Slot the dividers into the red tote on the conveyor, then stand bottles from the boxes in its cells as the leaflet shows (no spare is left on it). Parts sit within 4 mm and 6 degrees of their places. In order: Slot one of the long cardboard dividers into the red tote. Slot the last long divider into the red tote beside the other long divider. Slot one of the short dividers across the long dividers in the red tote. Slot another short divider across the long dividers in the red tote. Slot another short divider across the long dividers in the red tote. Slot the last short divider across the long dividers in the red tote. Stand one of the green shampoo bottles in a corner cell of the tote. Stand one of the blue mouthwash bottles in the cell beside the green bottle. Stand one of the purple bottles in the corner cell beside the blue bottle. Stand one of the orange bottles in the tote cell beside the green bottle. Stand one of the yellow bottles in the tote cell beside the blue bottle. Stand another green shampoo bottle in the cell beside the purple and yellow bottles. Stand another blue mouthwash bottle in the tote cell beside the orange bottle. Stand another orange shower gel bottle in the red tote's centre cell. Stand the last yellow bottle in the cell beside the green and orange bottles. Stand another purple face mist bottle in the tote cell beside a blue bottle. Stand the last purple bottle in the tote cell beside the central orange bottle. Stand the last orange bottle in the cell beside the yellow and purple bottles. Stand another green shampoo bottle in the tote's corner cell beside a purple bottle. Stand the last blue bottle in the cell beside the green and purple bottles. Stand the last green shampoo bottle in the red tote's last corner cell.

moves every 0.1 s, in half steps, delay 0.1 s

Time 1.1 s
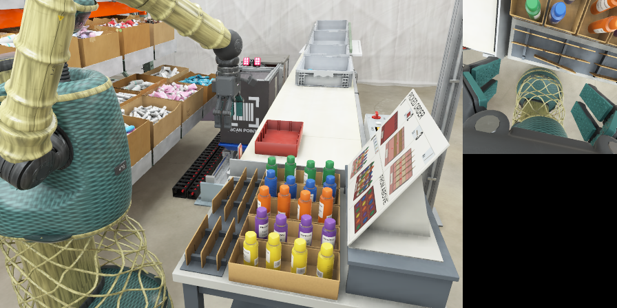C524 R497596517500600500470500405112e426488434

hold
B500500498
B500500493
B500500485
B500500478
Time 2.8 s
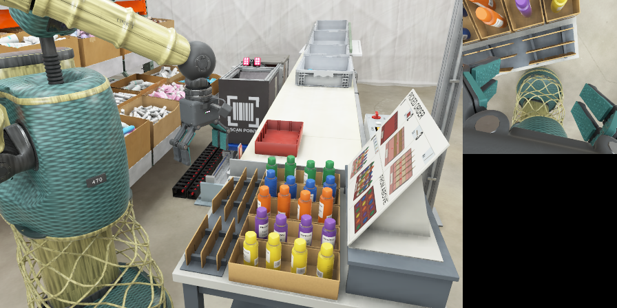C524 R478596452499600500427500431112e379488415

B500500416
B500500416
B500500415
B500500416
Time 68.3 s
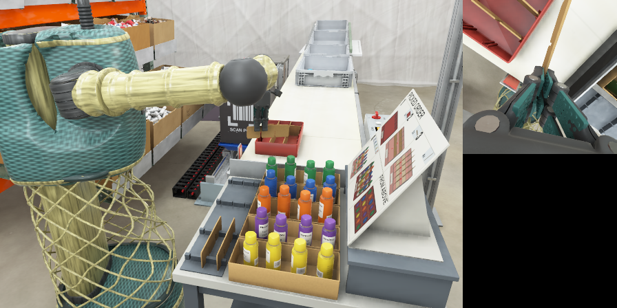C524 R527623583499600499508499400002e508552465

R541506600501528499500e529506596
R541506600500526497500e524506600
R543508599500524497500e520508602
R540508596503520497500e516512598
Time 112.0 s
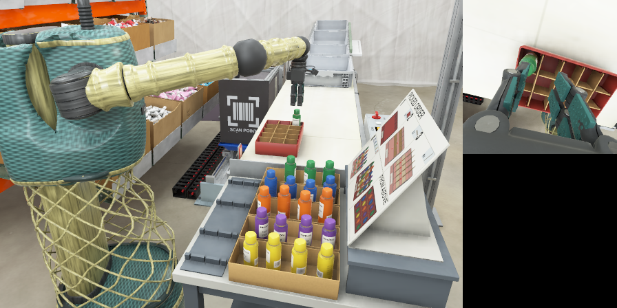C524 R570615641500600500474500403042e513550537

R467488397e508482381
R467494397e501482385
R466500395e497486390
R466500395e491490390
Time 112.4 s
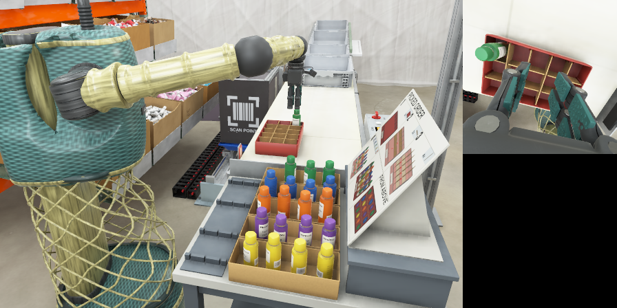C524 R564612619501600501474501403042e515545511

R467502394e487494391
R466504395e483494395
R466506395e478496397
R466508395e474500398
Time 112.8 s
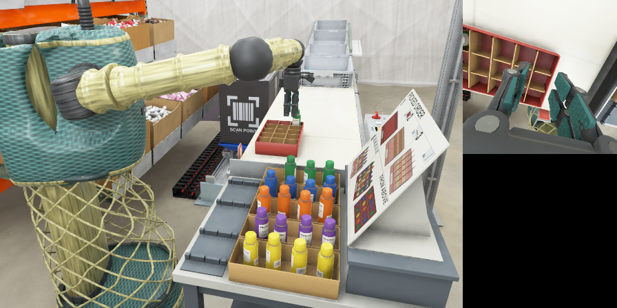C524 R557613596501600501474501403042e513543487

R466510395e470504400
R466510395e466502404
R466510395e461502405
R466510395e456504403
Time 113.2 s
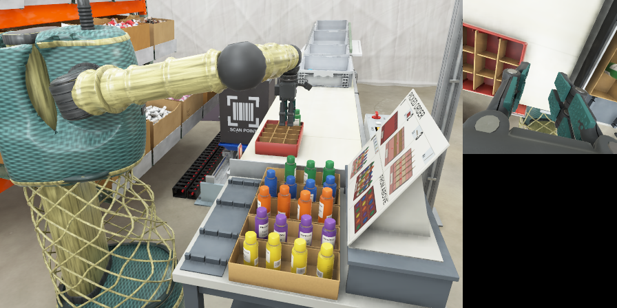C524 R550615573501600501474501403042e506543465

R466510395e452506404
R466510395e449508410
R466510395e445510411
R466512395e440512413
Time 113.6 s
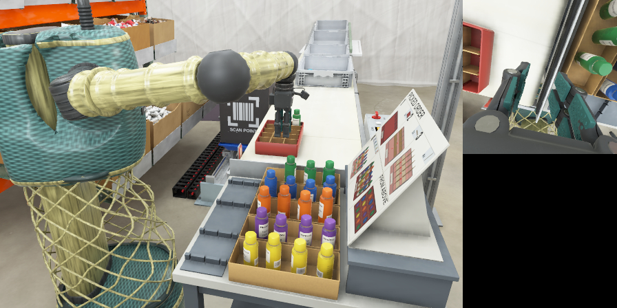C524 R544617553501600501474501403042e496544443

R466512395e437512418
R467512397e433514420
R467512400e430516422
R469512404e432514432
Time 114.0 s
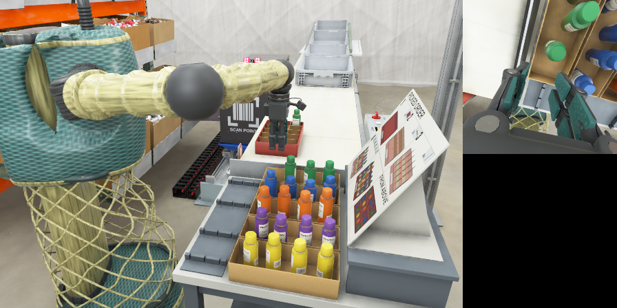C524 R537619531500600501474501403042e482547424

R473512417e438514441
R476510431e446514452
R481510448e457512463
R487510459
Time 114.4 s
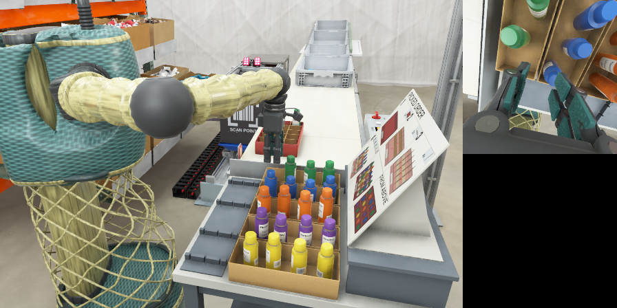C524 R531622511500600501474501403042e469550410

R491508472
R494508483
hold
hold
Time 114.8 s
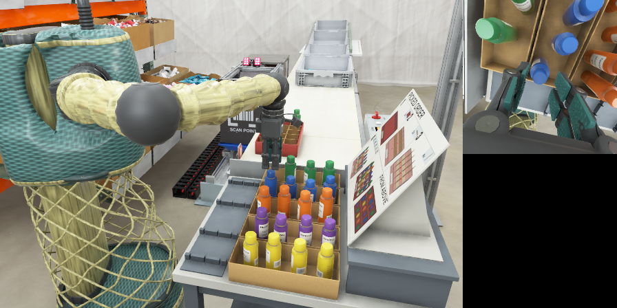C524 R529624505500600501474501403042e463552406

hold
hold
R499510501
R499522501
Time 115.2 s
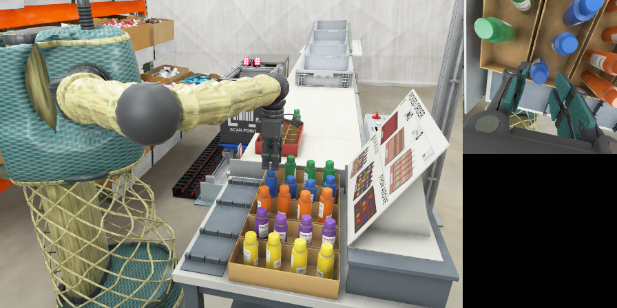C524 R529624505500600500474500403042e463552406

R499534501
R499538501e506518503
R501532501e506516503
R500520500e501512499
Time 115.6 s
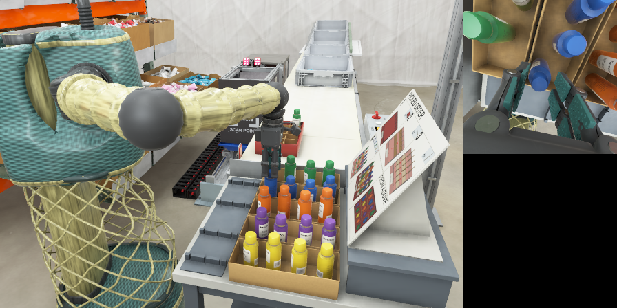C524 R529632505500600500474500403042e464554406

hold
R499502501
hold
R501498501499500499460
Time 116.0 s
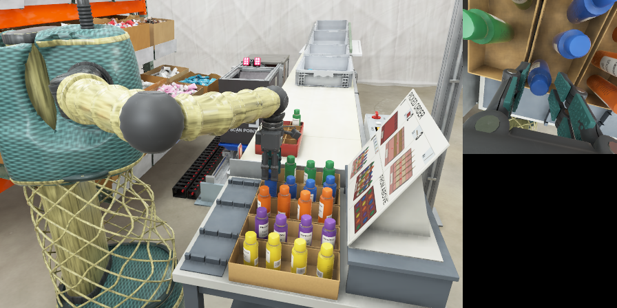C524 R529633505500600500474500403042e464556406

R500498500499500499460
R499498501500500500460
hold
hold
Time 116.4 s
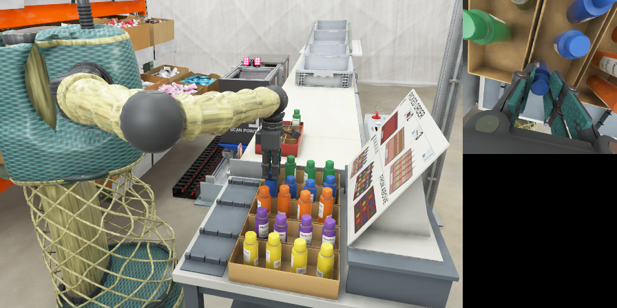C524 R529633505500600500474500403024e464556406

hold
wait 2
R500482500
R500460500
R499434501
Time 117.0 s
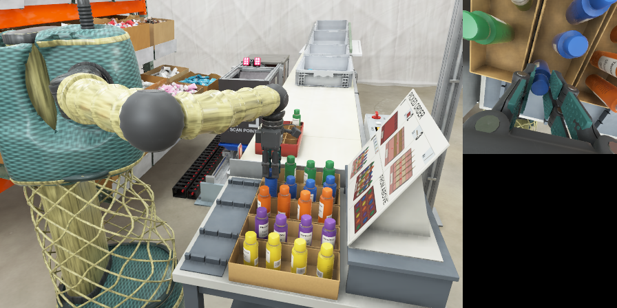C524 R529631505500600500474500403024e464555406

R500416506e496468504
R504414518e507468513
R507428535e523472523
R514444562e544472538
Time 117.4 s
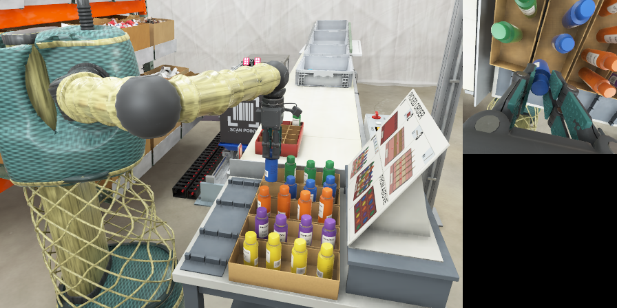C524 R530614508500600500474500403024e463549406

R520462588e564470558
R523478605e574474570
R523490610e575478578
R524496609e574484582
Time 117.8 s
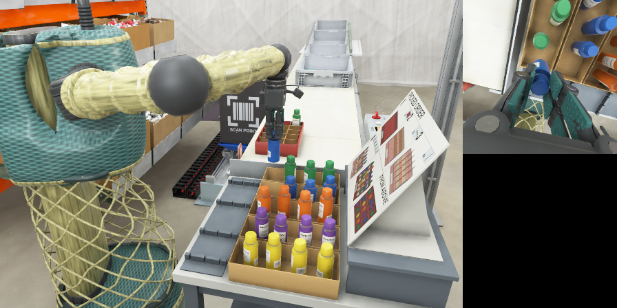C524 R534607527500600500474500403024e476542418

R524500609e570488583
R524504612e567490589
R524502612e563492590
R524500612e558496592
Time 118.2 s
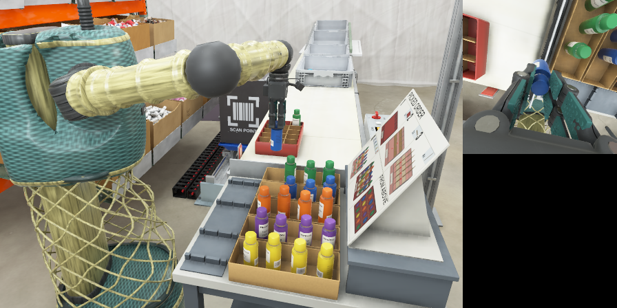C524 R539607551500600499474499403024e491539438

R523502610e554496596
R523504610e548496596
R526504610e546498602
R526504610e541504600
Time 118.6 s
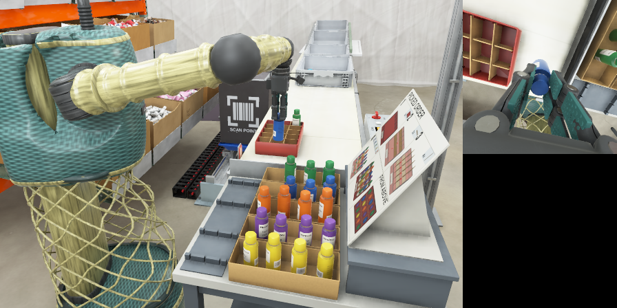C524 R543608575500600500474499403024e503538459

R526504610e537504605
R524502609e531504605
R524502609e527506606
R524504609e522508606
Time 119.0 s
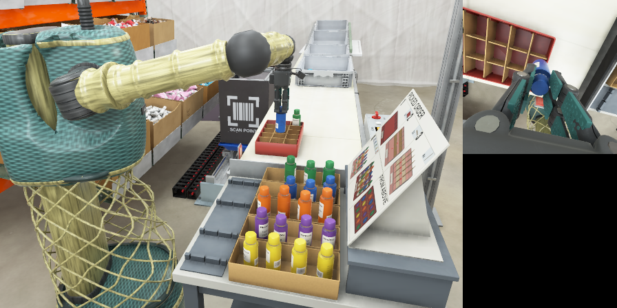C524 R548609599499600499474499403024e511539482

R526506610e517510610
R526508610e513514612
R524508609e509514613
R524508606e503516610
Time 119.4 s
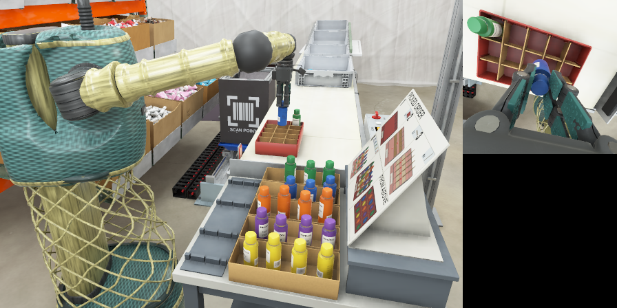C524 R553610623499600499474499403024e514541507

R524510603e498520607
R522514592e495522599
R520514576e492518585
R516514558e492516565
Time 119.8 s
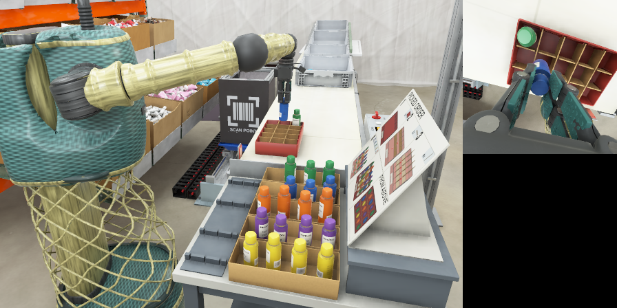C524 R557613644499600499474499403024e514545531

R511514542e493516547
R509514525
R504512513
R503506503
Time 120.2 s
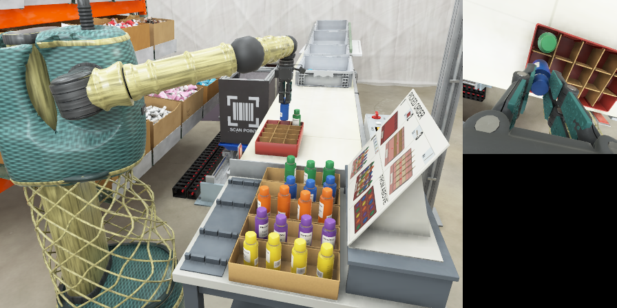C524 R559616652500600500474500403024e512549542

hold
R500500500
hold
hold
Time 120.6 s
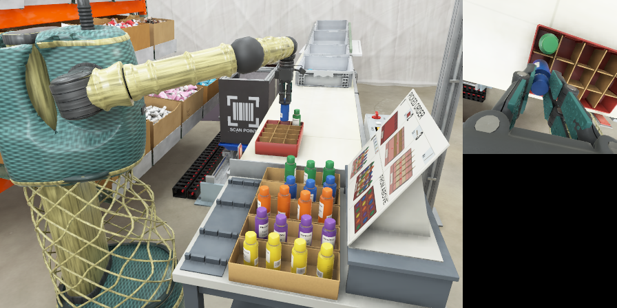C524 R559617653500600500474500403024e512549543

hold
R499510499
R499526499
R500546500
R500558500e504532501
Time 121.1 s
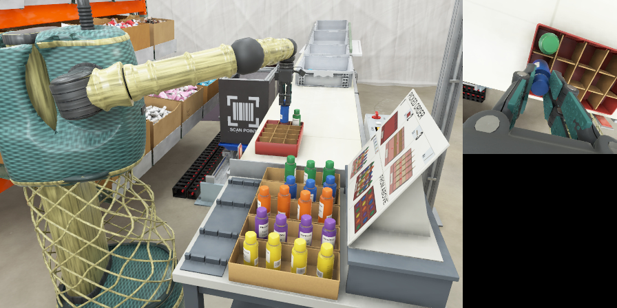C524 R559619653500600500474500403024e512550543

R500556500e504536499
R500544500e503526500
R500526500e501516501
R500512500500500500512
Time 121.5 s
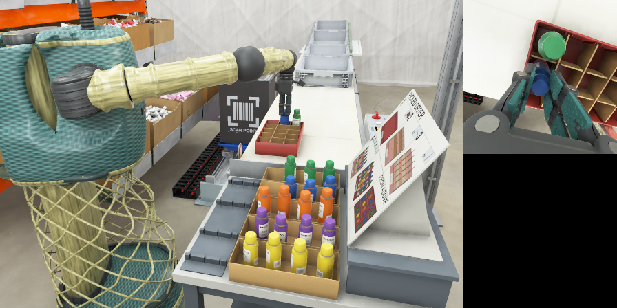C524 R559631653500600500474500403024e513557543

R500504500
hold
hold
hold
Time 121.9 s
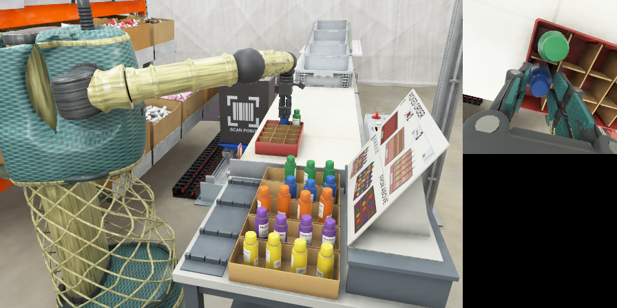C524 R559633653500600500474500403036e513558543

hold
hold
R499482499
R499464499
R499450499
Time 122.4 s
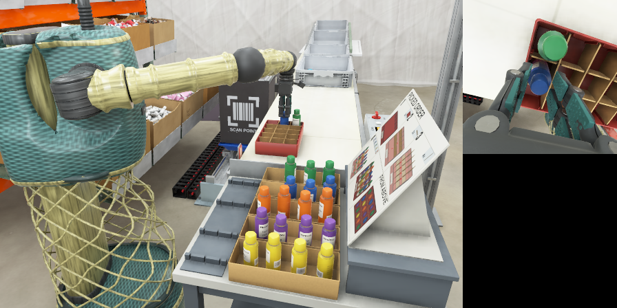C524 R559630653500600500474500403036e513557543

R497448492500500500506e501478490
R494454469
R490462445
R483470421e510470411
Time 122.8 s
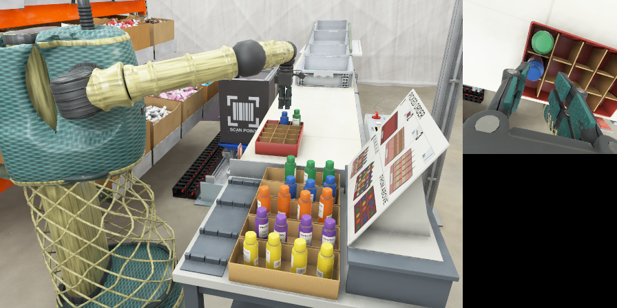C524 R558620648500600500474500403042e513551539

R478478405e510476397
R477484395e507480391
R477490393e501484388
R477492393e495484391
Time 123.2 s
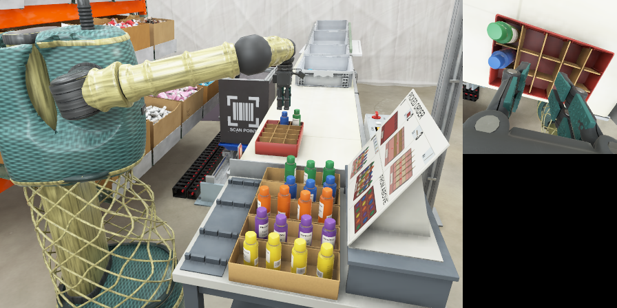C524 R554616628501600500474501403042e515545518

R476494394e491486395
R476496394e487490394
R476498391e483494395
R477500393e477494395
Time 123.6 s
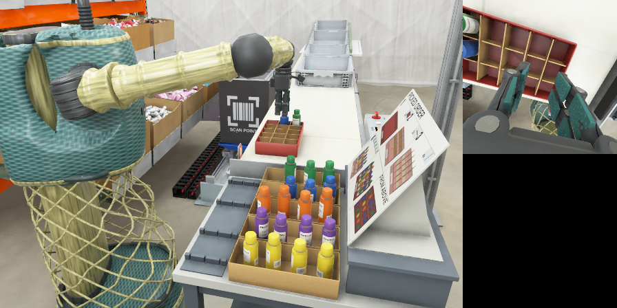C524 R550614605501600500474501403042e514542494

R476502394e474496401
R476500394e469496398
R476500394e466500401
R477502393e461502403
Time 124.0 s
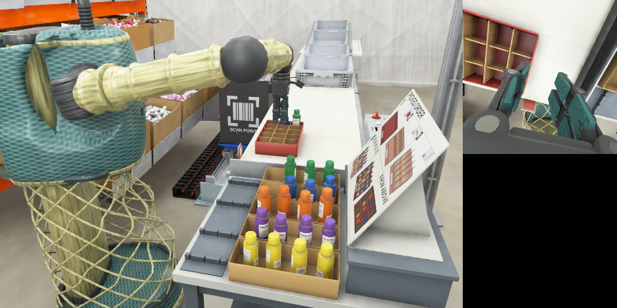C524 R545614582501600500474501403042e508541471

R476504394e456502403
R474504393e452506404
R476504394e447506405
R477504393e445506411
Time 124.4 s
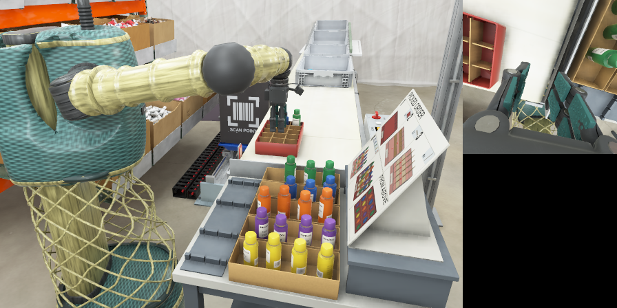C524 R540615559501600501474501403042e499541449

R477504393e440508413
R476504394e436510414
R476504394e433512420
R476504394e429514421
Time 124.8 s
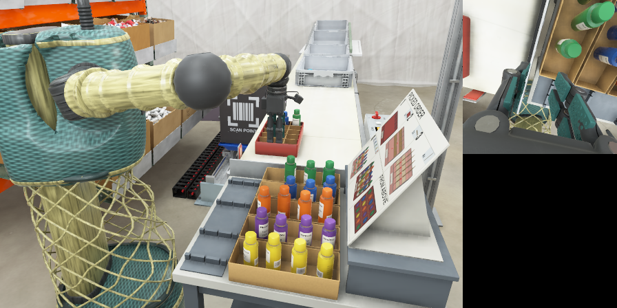C524 R535616535501600501474501403042e486543429

R476506394e426516424
R477506395e423518427
R477504395e421518432
R477504395e418520435
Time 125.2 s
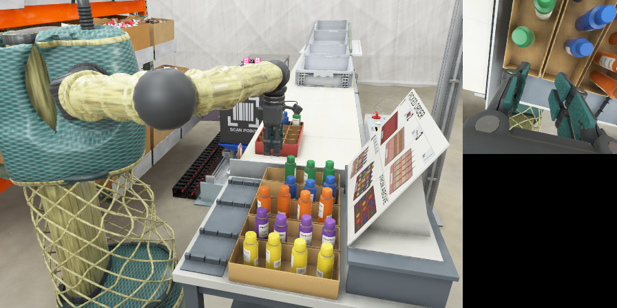C524 R531617512500600501474501403042e470547412

R476504394e415518441
R476504397e415518447
R476504397e415526449
R477504395e414524454
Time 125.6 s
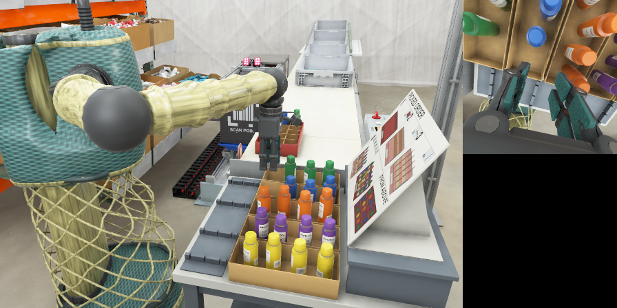C524 R526618489500600500474501403042e451551398

R477506395e418526461
R477506398
R477506404
R480508415
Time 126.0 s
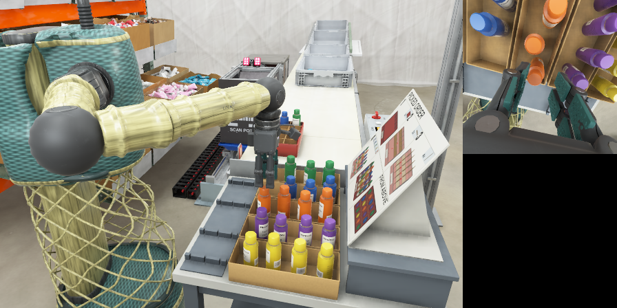C524 R522619466500600501474501403042e432557388

R483506429
R489506446
R490506459
R493506473
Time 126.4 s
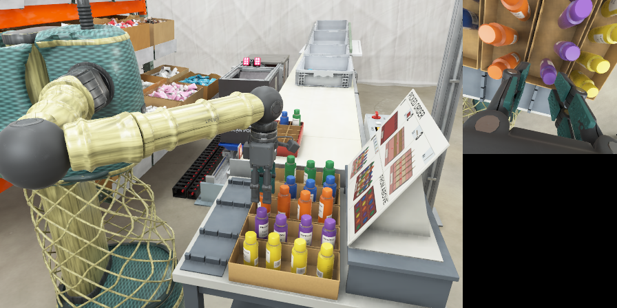C524 R519621452500600500474500403042e420561384

R497506483
R499502493
hold
hold
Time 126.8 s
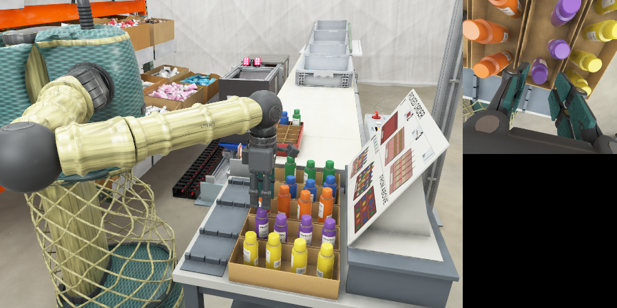C524 R518622448500600500474500403042e417562383

hold
hold
hold
R500500503
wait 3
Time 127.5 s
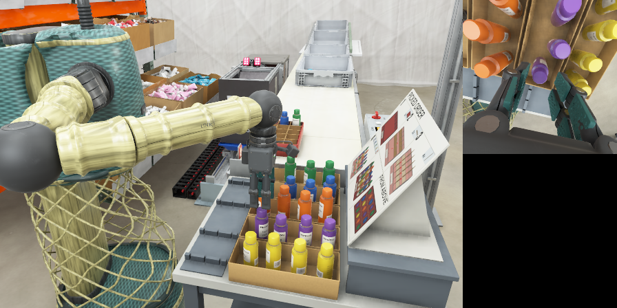C524 R518622449500600500474500403042e417562383

R500508500
R501520501
R501534501
R499540501
R499532501
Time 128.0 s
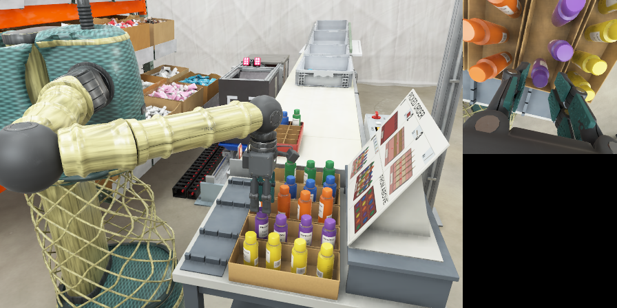C524 R518626449500600500474500403042e417562383

R499520501
hold
R499502501
R500500500500500500460
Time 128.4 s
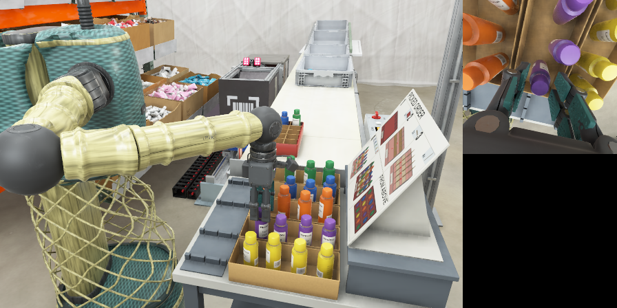C524 R518631449500600500474500403042e417563383

R500500500500500500460
R500498503500500500462
R500498503
hold
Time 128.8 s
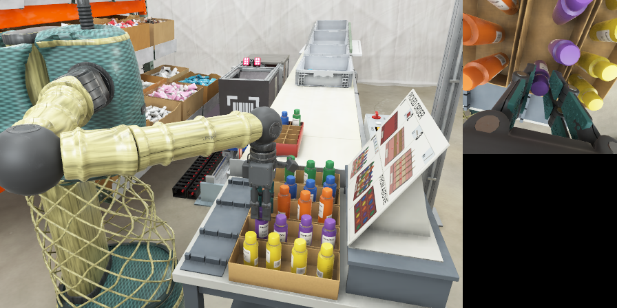C524 R518632448500600500474500403025e417563383

hold
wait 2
R499482501
R499462501e496504499
R499434501
